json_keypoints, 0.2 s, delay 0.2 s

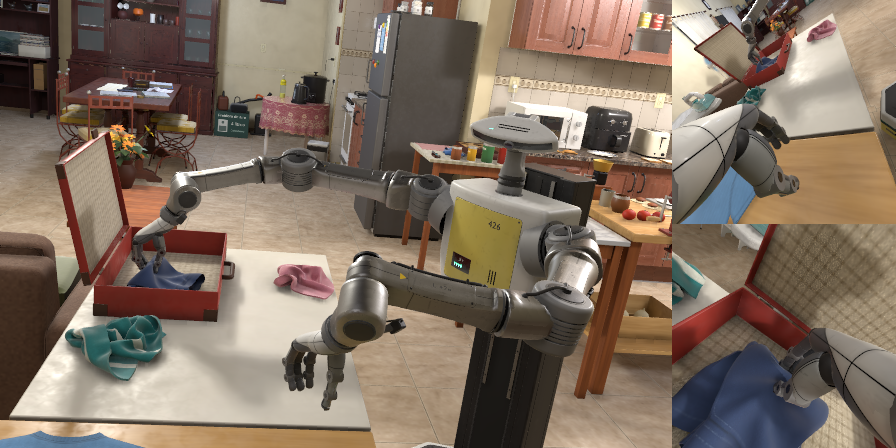R 736 -616 76, -10 6 -99, 87 -48 -12, 5, tips 17 42 134, 25 63 136, 6 63 136, -12 58 132. L 735 200 151, 0 0 -100, -2 100 0, 52, tips 13 -17 134, 25 -85 136, 6 -85 135, -12 -85 131. Base. Camera 1338 996 762, -58 -76 -29, -81 57 11
{"right": {"points": [748.1, -623.9, 195.0, 724.8, -610.5, 77.4, 746.3, -622.3, 74.4], "thumb": [17.2, 42.0, 133.6], "index": [24.8, 62.8, 135.7], "middle": [6.0, 62.9, 135.7], "ring": [-11.6, 58.0, 132.2]}, "left": {"points": [734.4, 200.1, 271.4, 733.9, 236.0, 151.4, 735.5, 164.3, 151.4], "thumb": [13.0, -17.0, 134.5], "index": [24.8, -84.6, 135.8], "middle": [6.1, -85.2, 135.3], "ring": [-11.5, -85.3, 131.3]}, "base": [0.0, 0.0, 0.000]}

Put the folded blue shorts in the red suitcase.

{"right": {"points": [765.4, -633.7, 168.0, 747.6, -623.2, 49.4, 765.0, -632.9, 47.6], "thumb": [19.2, 61.2, 126.5], "index": [22.8, 48.8, 130.7], "middle": [5.8, 55.2, 132.4], "ring": [-11.4, 56.9, 131.1]}, "left": {"points": [734.2, 199.9, 271.5, 733.7, 235.8, 151.6, 735.3, 164.1, 151.5], "thumb": [12.5, -16.8, 134.4], "index": [24.8, -84.8, 135.8], "middle": [6.0, -85.3, 135.2], "ring": [-11.5, -85.5, 131.3]}}
